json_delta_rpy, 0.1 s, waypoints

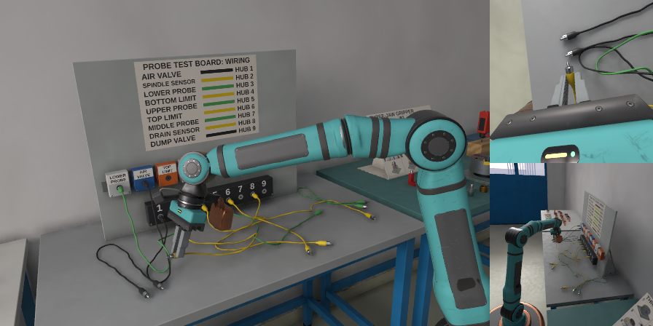R 685 421 90, 9 36 -93, 97 -23 0, 14. Base. Camera 12 948 582, 61 -74 -30, -78 -62 -5

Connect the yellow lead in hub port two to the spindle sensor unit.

{"arm": {"position": {"x": -12.2, "y": -29.8, "z": 93.2}, "rotation": {"roll": -0.4, "pitch": 0.1, "yaw": 35.8}, "grip": 0.00}, "base": {"forward": 0.2, "left": -0.1, "turn_left": 0.0}}
